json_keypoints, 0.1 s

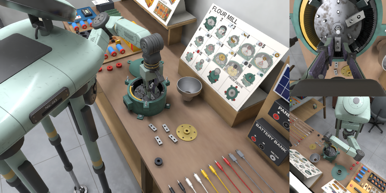R 432 -215 909, 0 0 -100, 87 -49 0, 22. Base. Camera -224 -598 1651, 59 38 -71, 53 -85 0
{"arm": {"points": [432.0, -214.6, 1029.1, 414.1, -204.6, 909.0, 450.6, -225.1, 909.2]}, "base": [0.0, 0.0, 0.000]}

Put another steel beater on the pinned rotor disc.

{"arm": {"points": [421.9, -223.4, 1062.9, 400.5, -211.4, 942.8, 443.9, -235.8, 943.0]}}
